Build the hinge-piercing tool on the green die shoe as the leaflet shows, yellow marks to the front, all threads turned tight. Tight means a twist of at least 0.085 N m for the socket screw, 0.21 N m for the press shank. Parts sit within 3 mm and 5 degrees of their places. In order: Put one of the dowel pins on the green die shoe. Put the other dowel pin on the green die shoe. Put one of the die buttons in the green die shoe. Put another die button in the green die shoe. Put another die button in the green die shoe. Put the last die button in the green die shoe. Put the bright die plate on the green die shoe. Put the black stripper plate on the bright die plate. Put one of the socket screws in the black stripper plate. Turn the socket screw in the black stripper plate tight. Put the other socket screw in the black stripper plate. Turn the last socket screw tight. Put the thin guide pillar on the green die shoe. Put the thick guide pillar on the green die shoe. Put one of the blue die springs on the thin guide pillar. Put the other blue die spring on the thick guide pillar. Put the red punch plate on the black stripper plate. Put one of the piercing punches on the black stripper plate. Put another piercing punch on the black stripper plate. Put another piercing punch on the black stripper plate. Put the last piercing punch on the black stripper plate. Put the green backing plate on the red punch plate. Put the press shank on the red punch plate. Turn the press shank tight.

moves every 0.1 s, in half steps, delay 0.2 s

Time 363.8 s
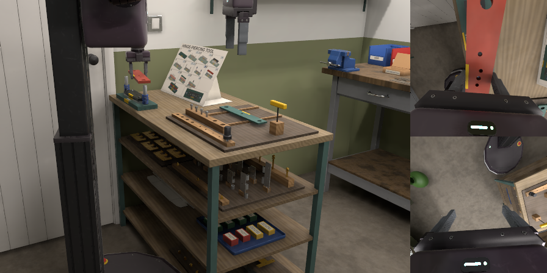C519 R516538511500600500483500599110e450451478 L415604759501600499594500535056e379501705

L445494546502484500500
L456498533502488502500
L475502518502492502500
L489504505
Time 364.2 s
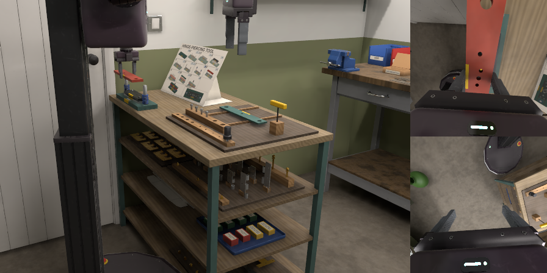C519 R516538511500600500483500599110e450451478 L402606771501600499588500548056e383501708

L498498498
hold
hold
hold
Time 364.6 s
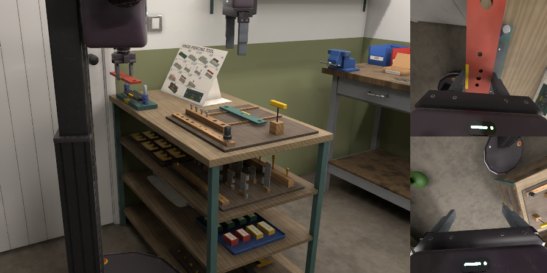C519 R516538511500600500483500599110e450451478 L399609773500600500586500550056e385502709

L511488495
L527488494
L542488494e510508506
L544488494
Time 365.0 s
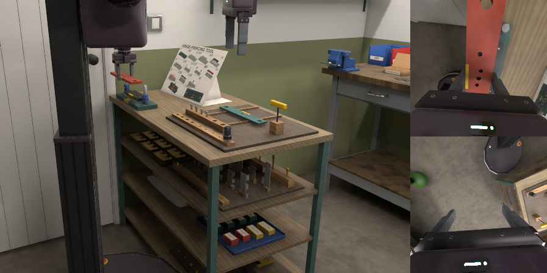C519 R516538511500600500483500599110e450451478 L403609773500600500586500550056e385502710

L539490493500502500500
L529492493
L516496496500500500500
R497500495 L505498497
